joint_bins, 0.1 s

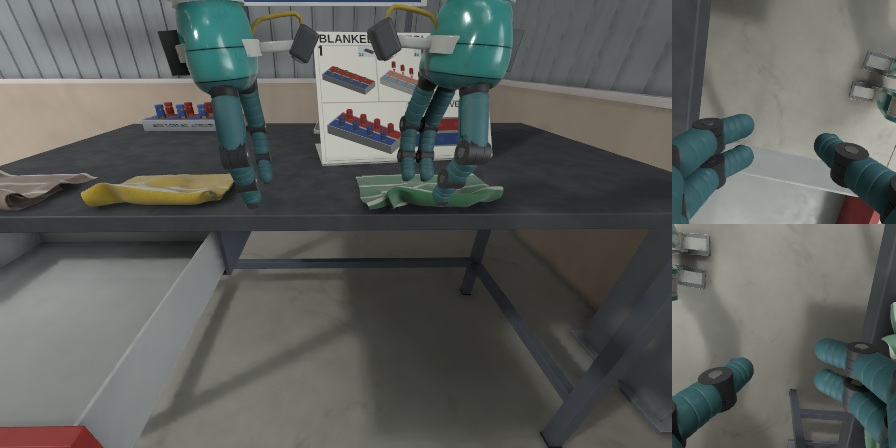R joints 87 48 -68 96 89 -87 56, 480 -99 952, 2 8 -100, 99 17 3, 40, tips 0 -29 145, 12 28 146, -12 28 147. L joints 86 47 -67 96 -93 87 -103, 478 88 949, 3 -7 -100, -98 -18 -2, 39, tips 0 29 146, 12 -28 147, -12 -28 147. Torso joints 479. Base. Head 0 30. Camera 198 0 1058, 87 0 -50, 0 -100 0

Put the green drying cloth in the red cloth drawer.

128 127 128 128 128 128 128 81 128 128 128 128 128 128 128 128 128 128 129 128 129 128 128 128 80 128 128 128 128 128 128 128 128 128 128 130 115 128 128 128
